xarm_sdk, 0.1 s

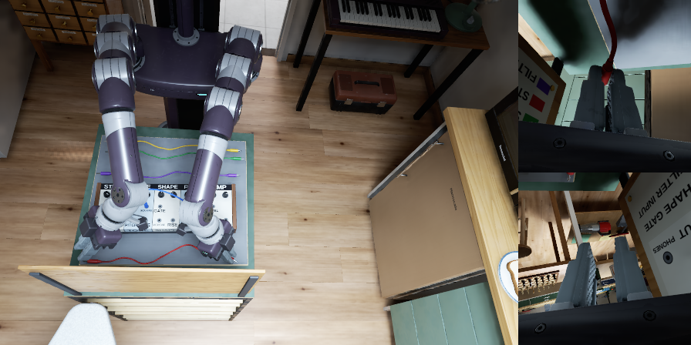R 694 -195 140, 42 -56 -71, 87 46 16, 22. L 684 169 74, 25 41 -88, -90 44 -5, 9. Base. Camera 925 106 1111, -43 13 -89, 1 99 14
right.set_servo_cartesian([693.7, -195.4, 139.5, 167.5, 43.1, 109.1])
right.set_gripper_position(199)
left.set_servo_cartesian([683.7, 168.6, 74.1, -176.8, 28.3, -114.7])
left.set_gripper_position(81)
base.move(0.0, 0.0, 0.0)

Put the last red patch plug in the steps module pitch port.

right.set_servo_cartesian([694.2, -195.3, 100.1, 175.0, 43.1, 114.8])
left.set_servo_cartesian([683.4, 164.5, 86.1, -168.7, 30.0, -107.3])
left.set_gripper_position(0)
